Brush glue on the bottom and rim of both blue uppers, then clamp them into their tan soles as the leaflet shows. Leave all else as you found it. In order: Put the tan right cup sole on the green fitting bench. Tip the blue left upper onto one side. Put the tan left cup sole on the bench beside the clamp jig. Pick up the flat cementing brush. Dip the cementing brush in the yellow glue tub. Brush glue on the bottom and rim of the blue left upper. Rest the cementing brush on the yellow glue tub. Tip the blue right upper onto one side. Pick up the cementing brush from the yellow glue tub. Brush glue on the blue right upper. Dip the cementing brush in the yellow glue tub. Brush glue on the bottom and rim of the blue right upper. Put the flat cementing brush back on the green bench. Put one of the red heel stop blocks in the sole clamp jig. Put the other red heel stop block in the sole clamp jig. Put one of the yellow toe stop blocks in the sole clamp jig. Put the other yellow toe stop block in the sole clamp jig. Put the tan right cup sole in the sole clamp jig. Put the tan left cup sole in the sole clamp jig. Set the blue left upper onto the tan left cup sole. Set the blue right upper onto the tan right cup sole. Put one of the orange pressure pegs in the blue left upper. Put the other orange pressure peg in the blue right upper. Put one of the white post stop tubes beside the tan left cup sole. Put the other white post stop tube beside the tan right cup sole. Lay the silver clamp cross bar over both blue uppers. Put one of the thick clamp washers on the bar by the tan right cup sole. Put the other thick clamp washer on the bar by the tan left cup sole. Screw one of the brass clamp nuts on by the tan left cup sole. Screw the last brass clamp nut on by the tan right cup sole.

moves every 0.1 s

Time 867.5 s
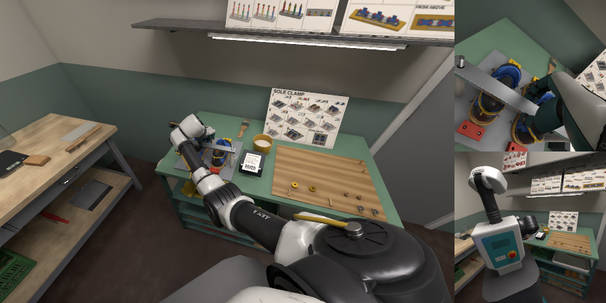C545 R469643404499600504528497596022t515529624i523566626m506566625r490543556l478542551e495609306 E470545

R500499498
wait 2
Rt502521493i499488496m500489496
Rt501507498i500496499m500496499
Rt500499500i500501500m500501500
Rt500497500i500503500m500503500
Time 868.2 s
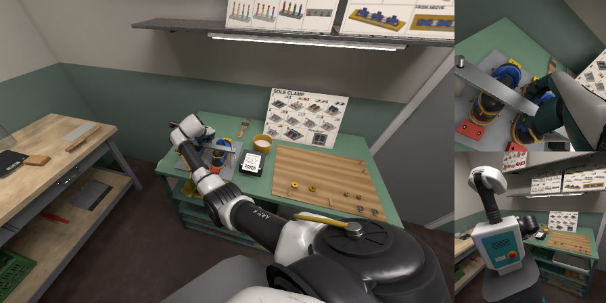C545 R469643404499600504528497596024t515528624i524567626m506567626r490543556l478542551e495609306 E470545

Rt500496500i499505500m500505500
Rt500491500i500508500m500508500r500498504l500498504
Rt500493501i500506500m500505500r500499504l500499503
Ri500503500r500498507l501498506
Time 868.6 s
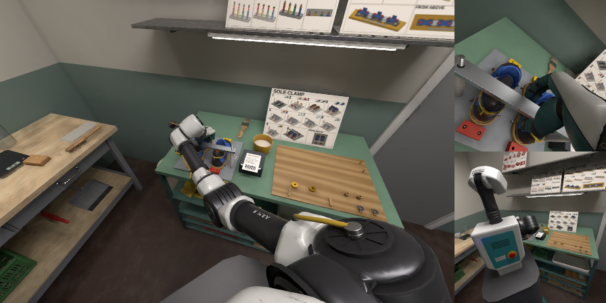C545 R469643404499600504528497596039t515520624i523574626m506574626r490541559l478540553e495610306 E470545

Rt500499500
Rt500501500i500499500r500500503l500500503
Rr500500502l500500502
R500497499r500500502l500500502
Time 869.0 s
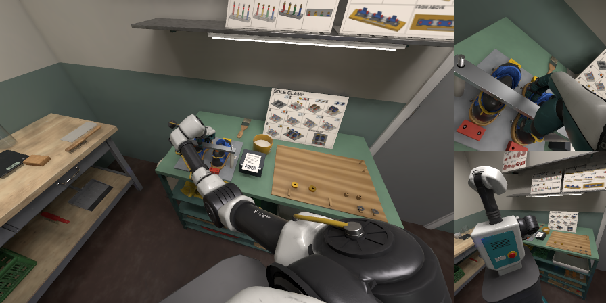C545 R469643404499600504528497596040t515520625i523574626m506574626r490541564l478539558e495610306 E470545

R500495499
R503483501r500500502
R510473504500501500500
R530477515498503500500
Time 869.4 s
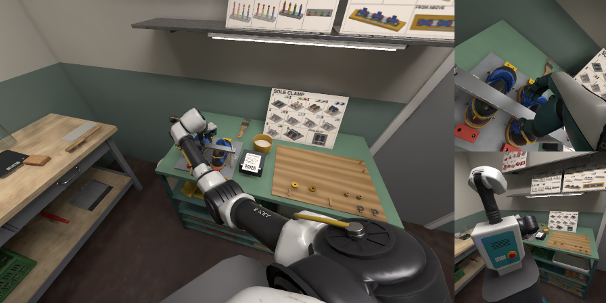C545 R472636406499600503528497596039t515520625i523574626m506574626r490541566l479539559e496608308 E470545

R549490523496505499500
R562500526495506500500
R564504521496506501500
R566510514497507502500
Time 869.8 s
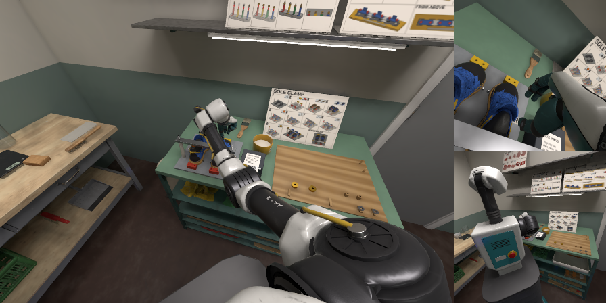C545 R497637416499600497537503593039t515520625i523574626m506574626r490541566l479539559e508606317 E470545

R564515505498508502500
R564520497498508502500
R563522491499508502500
R562522484499508501500
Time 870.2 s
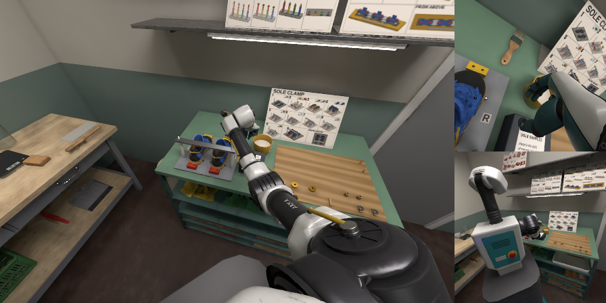C545 R524647415495600495547507588039t515520625i523574626m506574626r490541566l479539559e527611318 E470545

R561519478499508500500
R562511475499510499500
R562502475498511498500
R563493478497513497500
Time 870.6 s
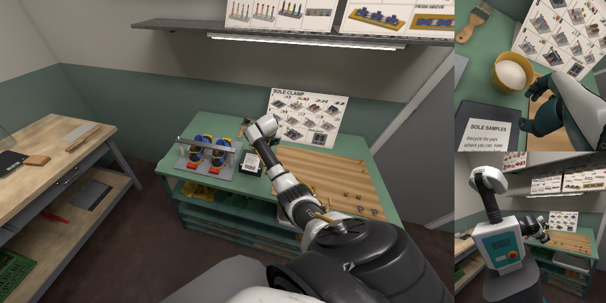C545 R550651405496600493559508580039t515520625i523574626m506574626r490541566l479539559e548617310 E470545

R564489482497515496500
R565491486498516495500
R566496487499516496500
R566504486501514497500
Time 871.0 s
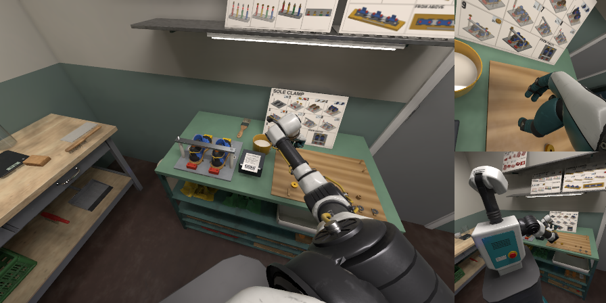C545 R578649399499600492576506564039t515520625i523574626m506574626r490541566l479539559e567612307 E470545

R565510485502512498500
R563515483504511499500
R560516482505509499500
R549513484505507500500
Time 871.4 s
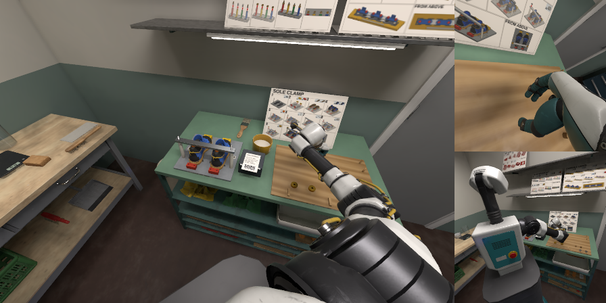C545 R603656393500600497585502553039t515520625i523574626m506574626r490541566l479539559e585604300 E470545

R536508487504505500500
R518503493
R505500497
hold
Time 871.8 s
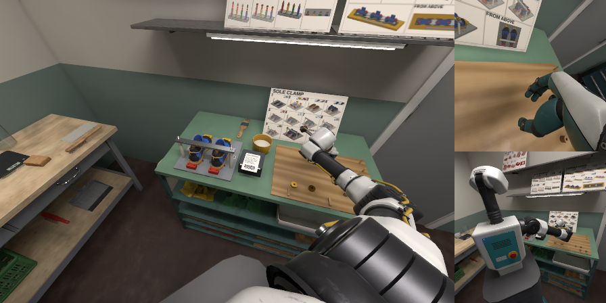C545 R610658391500600500586500550039t515520625i523574626m506574626r490541566l479539559e591599297 E470545

hold
hold
B500501499
B496504490
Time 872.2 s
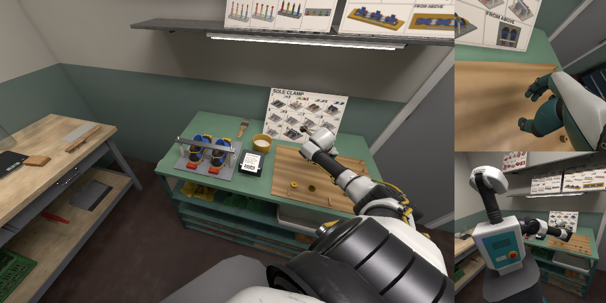C545 R610658391500600500586500550039t515520625i523574626m506574626r490541566l479539559e591599297 E470545

B489509473
R499496496501500500500 B482515457
B478520445
B476522440
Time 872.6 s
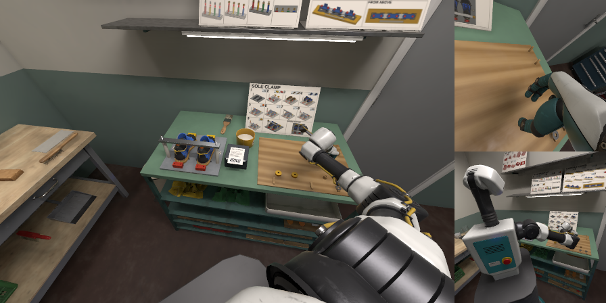C545 R610658390500600500586500550039t515520625i523574626m506574626r490541566l479539559e591598299 E470545

B477521443
B480518452
B487512468
B495505486
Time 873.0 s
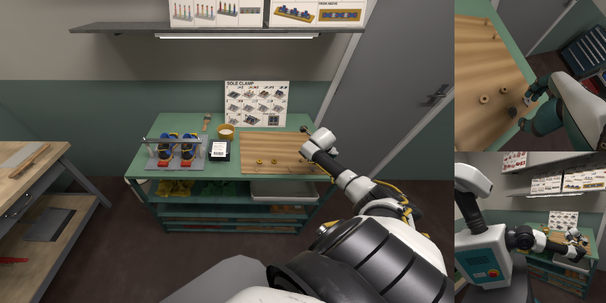C545 R610657392500600501586500550039t515520625i523574626m506574626r490541566l479539559e591599300 E470545

hold
hold
hold
hold
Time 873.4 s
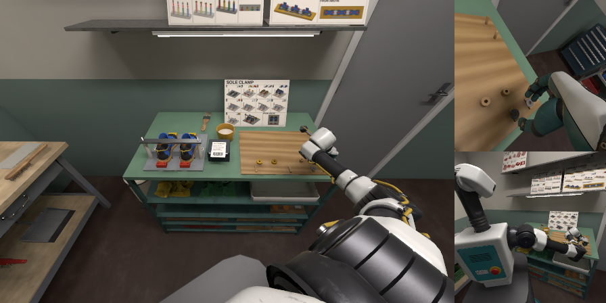C546 R610658391500600500586500550039t515520625i523574626m506574626r490541566l479539559e591599295 E470545

hold
hold
hold
hold
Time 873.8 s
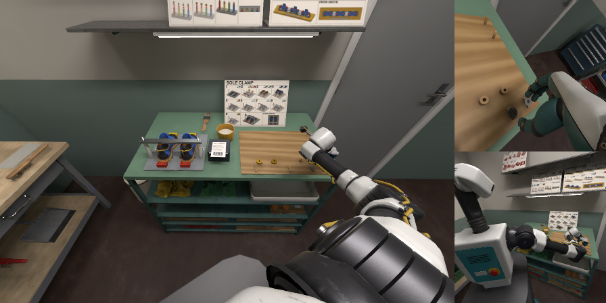C545 R610658391500600500586500550039t515520625i523574626m506574626r490541566l479539559e592599297 E470545

hold
Rt500496501i500505501m500496498
Rt500487501i497515501m499482487
Rt500476500i495522500m499471467
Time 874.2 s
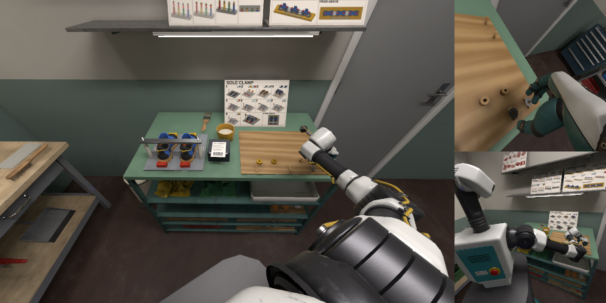C545 R610658391500600500586500550046t515512626i522584627m505562618r490541566l479539559e591599296 E470545

Rt500474498i495525498m500476458
Rt500480497i494517497m501488465
Rm501498481
Rm501500492
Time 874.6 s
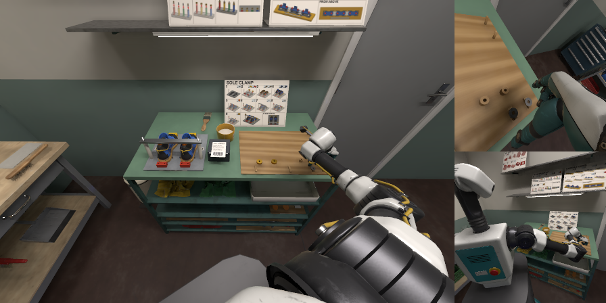C545 R610658391500600500586500550071t515488623i515605624m506544576r490541566l479539559e591599296 E470545

hold
Rt500505501i500495501
Rt500512501i500489501
R499497499t500514501i500487501
Rt500512497i500487494
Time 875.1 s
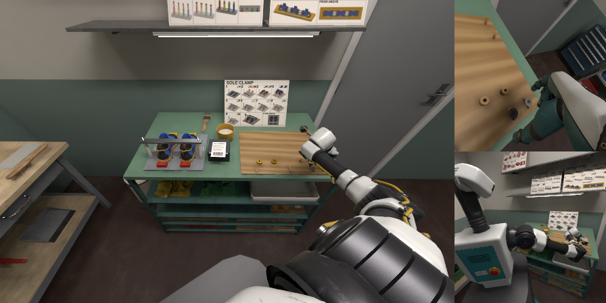C545 R610658391500600500586500550056t515499624i515594625m506544574r490541566l479539559e591599296 E470545

Rt500511492i500487487
Rt501513483i501488483
Ri501490488
Rt501511490i501491495
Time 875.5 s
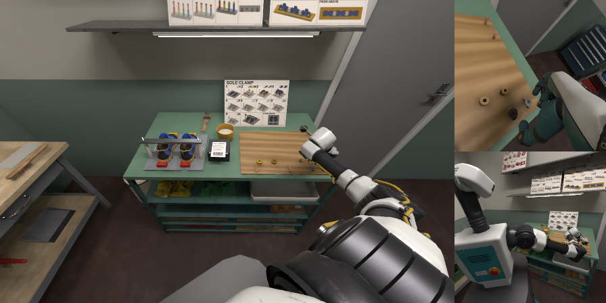C545 R610658391500600500586500550031t516514610i516577609m506544574r490541566l479539559e592599296 E470545

Rt500504496i500497499
Rt500504499i500497500
Rt500500499
Rt500504499i501494498m500500498r500500498l500500499
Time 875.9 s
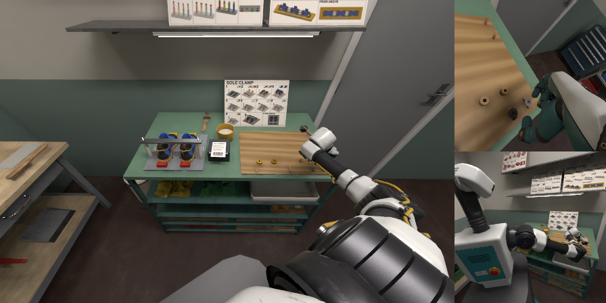C545 R610658391500600500586500550023t516520606i517572608m506544574r490541566l479539559e592599296 E470545

Rt500500499i500498500m500499500r500500499l500500501
Rt500505499i501494498m500500498r500500498l500500499
R499500499t500501501i499503501m500500501r500500501l500500501
R499512499t500501501i500499500m499500500r500499500l501500500
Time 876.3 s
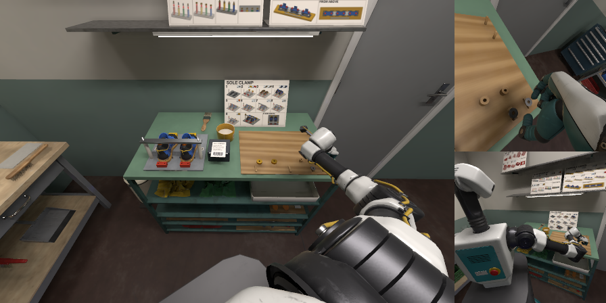C545 R610658391500600500586500550018t516523606i517569607m506544573r490540565l478539559e591599296 E470545

R499525499500501500500i499504501m500500502r500500501
R499533498m500500501
R499532499
R499528499500500499500
